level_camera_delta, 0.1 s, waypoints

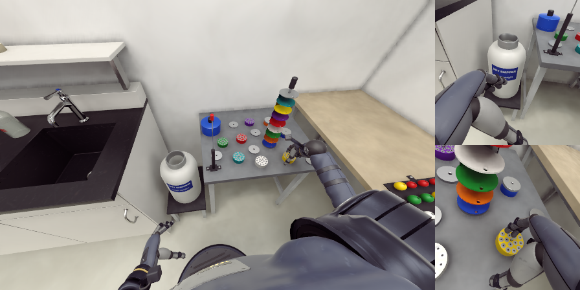R 378 629 464, -21 98 4, 50 7 86, 80, tips 15 -1 124, 24 94 126, 7 94 125, -10 41 66, -21 39 59. L -151 625 90, 55 77 33, 52 0 -85, 96, tips 15 12 123, 21 -106 124, 4 -106 125, -13 -107 122, -28 -104 102. Base. Head -21 49. Camera 1134, 0 75 66, 100 0 0

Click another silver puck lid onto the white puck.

R561500547499514490499t500500500i500500500m500500500r500500500l501500498 L500500500 B500500500 E501500
